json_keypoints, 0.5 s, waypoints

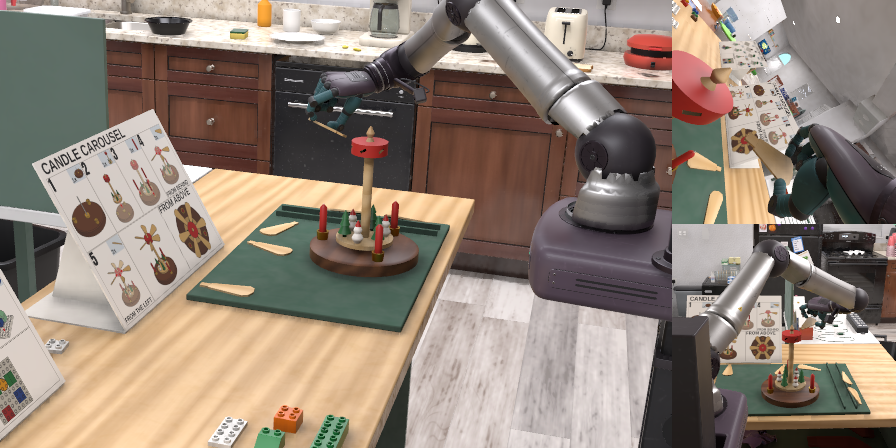R 641 -279 243, 54 17 -82, 42 79 44, 22, tips 17 21 107, 17 71 108, 7 45 63, -10 42 56, -22 42 51. Base. Camera -16 1450 689, 31 -89 -33, -94 -35 4
{"arm": {"points": [576.4, -299.7, 342.3, 632.1, -295.4, 234.1, 649.7, -262.4, 252.5], "thumb": [16.9, 21.4, 106.8], "index": [17.2, 71.1, 108.1], "middle": [6.6, 45.2, 62.5], "ring": [-10.4, 42.4, 56.0], "little": [-21.8, 41.5, 51.0]}, "base": [0.0, 0.0, 0.000]}

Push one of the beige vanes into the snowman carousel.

{"arm": {"points": [548.1, -296.0, 336.2, 608.9, -280.8, 233.0, 620.3, -261.1, 245.9], "thumb": [16.8, 26.0, 105.0], "index": [18.2, 64.6, 106.1], "middle": [6.7, 44.4, 63.4], "ring": [-10.4, 43.4, 56.0], "little": [-21.1, 40.7, 51.8]}}
